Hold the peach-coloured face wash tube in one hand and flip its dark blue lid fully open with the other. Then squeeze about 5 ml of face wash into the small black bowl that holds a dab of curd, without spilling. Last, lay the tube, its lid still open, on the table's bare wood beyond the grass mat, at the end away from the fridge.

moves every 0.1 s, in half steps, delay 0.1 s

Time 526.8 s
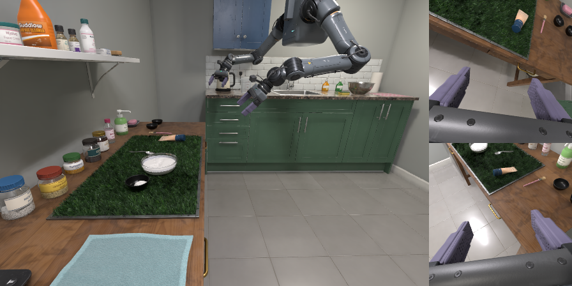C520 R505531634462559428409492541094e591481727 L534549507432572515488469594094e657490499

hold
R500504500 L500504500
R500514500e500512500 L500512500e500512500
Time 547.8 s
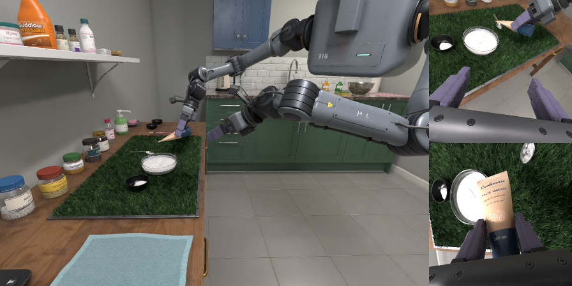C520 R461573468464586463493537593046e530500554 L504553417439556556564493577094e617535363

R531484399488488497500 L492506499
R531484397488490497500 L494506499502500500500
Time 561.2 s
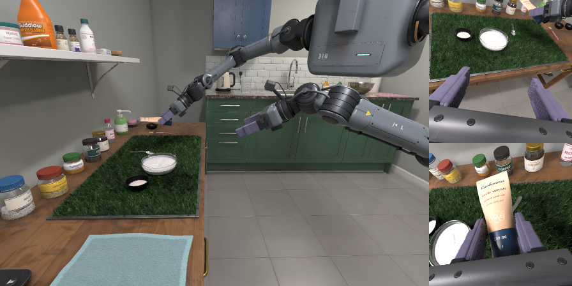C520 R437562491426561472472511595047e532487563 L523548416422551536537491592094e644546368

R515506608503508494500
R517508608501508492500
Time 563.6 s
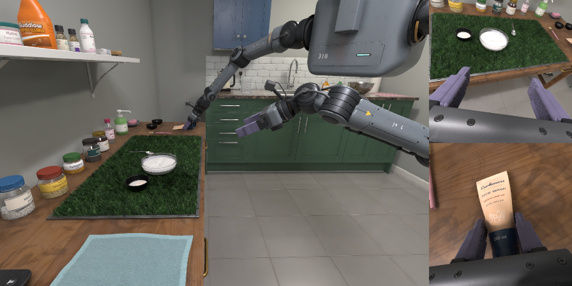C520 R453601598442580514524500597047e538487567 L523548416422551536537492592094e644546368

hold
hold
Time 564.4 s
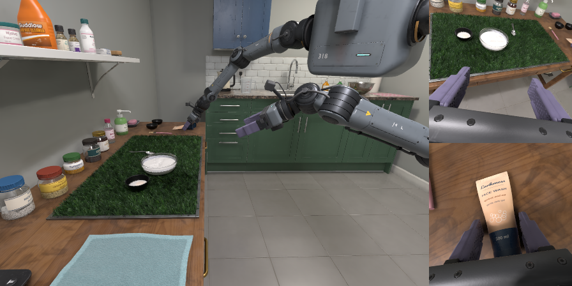C520 R453601598442580515524500597065e538488567 L523548416422551536537491592094e644546368

hold
hold
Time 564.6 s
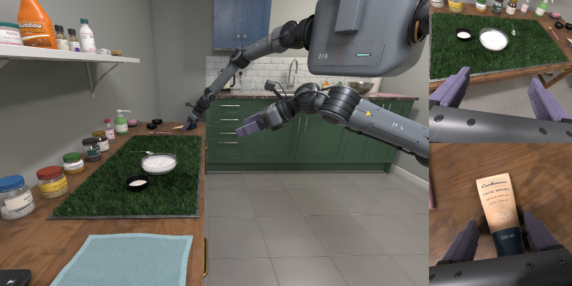C520 R453601598442580515524500597072e538488567 L523548416422551536537491592094e644546368

hold
R504490498
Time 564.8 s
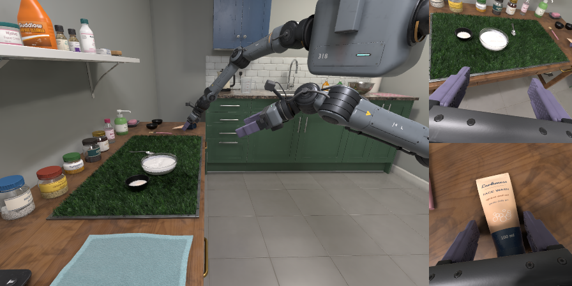C520 R453601598442580515524500597072e538488567 L523548416422551536537491592094e644546368

R510476497
R518452498
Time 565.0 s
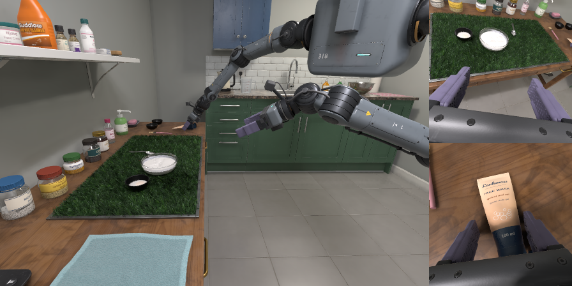C520 R454600597442580514524500597072e538486567 L523548416422551536537492592094e644546368

R525432495500500500522
R529414493
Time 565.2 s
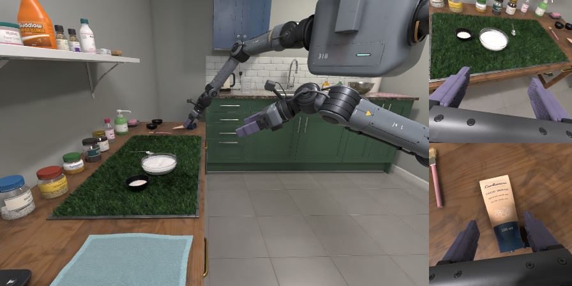C520 R456594597442580515525500597072e538480569 L523548416422551536537491592094e644546368

R531404491
R527408493
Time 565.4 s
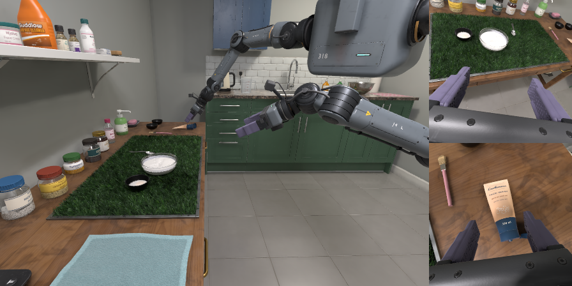C520 R459584596442580515525500597072e537467570 L523548416422550536537491592094e644546368

R521420494
R515444496e507444493
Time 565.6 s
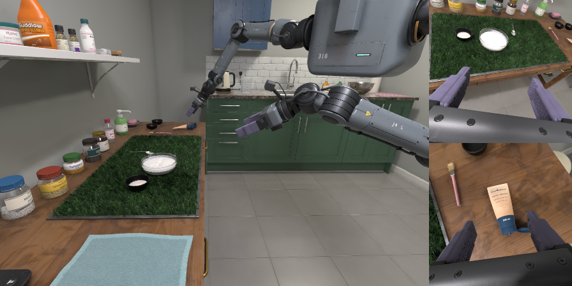C520 R462574595442580515525500597089e537455568 L523548417422550536537491592094e644546368

R508466499
R504486500
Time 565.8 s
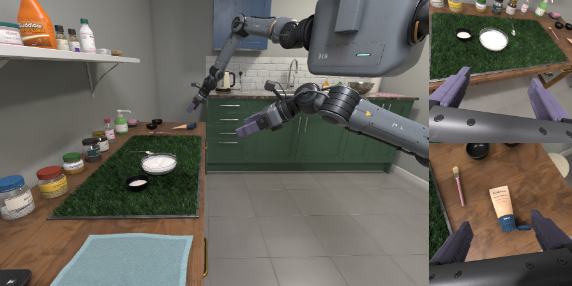C520 R463569595442580515525500597094e538448567 L523548417422550536537491592094e644546368

R500496500
hold
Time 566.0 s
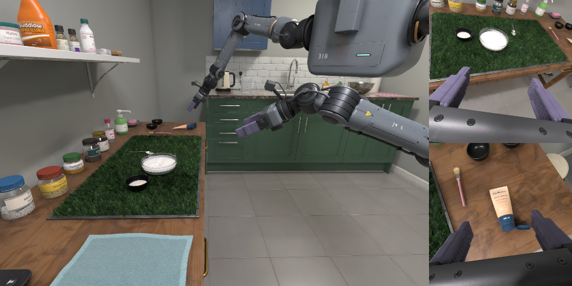C520 R464567595442580515525500597094e538446567 L523548416422551536537491592094e644546368

hold
hold
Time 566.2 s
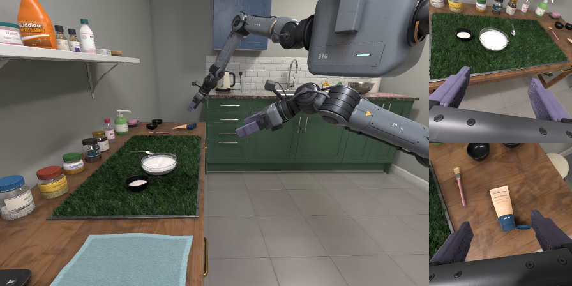C520 R464567595442580515525500597094e538446567 L523548416422551536537491592094e644546368

hold
hold
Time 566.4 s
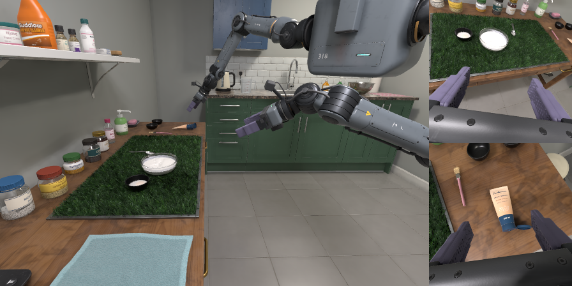C520 R464567595442580515524500597094e538446567 L523548416422551536537491592094e644546368

hold
hold
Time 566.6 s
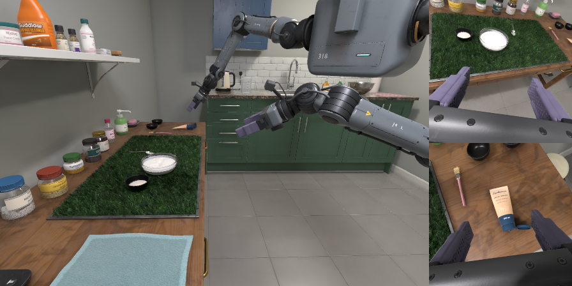C520 R464568595442580515524500597094e538446567 L523548416422551536537491592094e644546368

hold
hold
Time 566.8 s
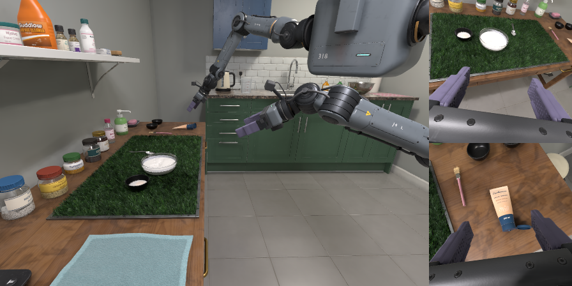C520 R464568595442580515524500597094e538446567 L523548416422551536537491592094e644546368

hold
hold
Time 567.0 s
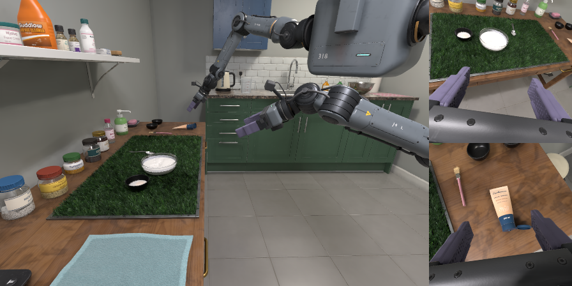C520 R464568595442580515524500597094e538446567 L523548416422551536537491592094e644546368

hold
hold
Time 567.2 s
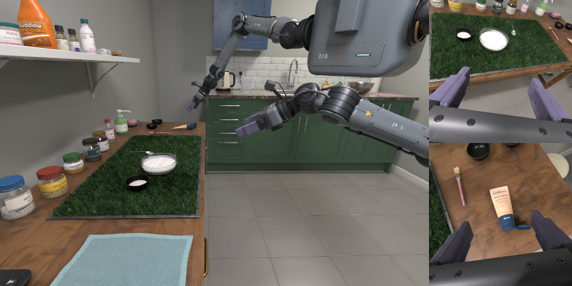C520 R464568595442580515524500597094e538446567 L523548416422551536537491592094e644546368

hold
hold
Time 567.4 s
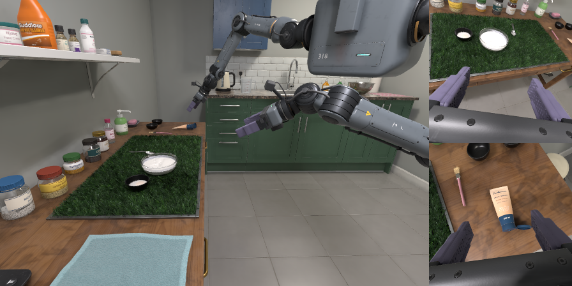C520 R464568595442580515524500597094e538446567 L523548416422551536537491592094e644546368

done
